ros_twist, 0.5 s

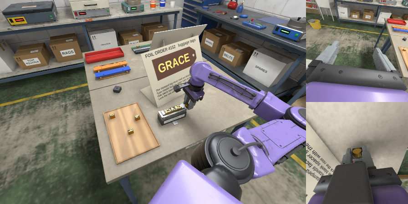R 281 -559 935, 7 -3 -100, -90 43 -8, 29. L 422 333 1236, 89 -29 -34, -35 -93 -12, 94. Base. Head -50 46. Camera 102 -62 1458, 45 -54 -71, -77 -64 0

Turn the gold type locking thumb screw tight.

right_twist: {linear: {x: 0.019, y: -0.009, z: -0.011}, angular: {x: 0.00, y: 0.00, z: 0.00}}
right_gripper: {position: 0.029}
left_twist: {linear: {x: 0.000, y: 0.000, z: 0.000}, angular: {x: 0.00, y: 0.00, z: 0.00}}
left_gripper: {position: 0.094}
cmd_vel: {linear: {x: 0.000, y: 0.000}, angular: {z: 0.000}}
head: {pan: 0.00, tilt: 0.00}
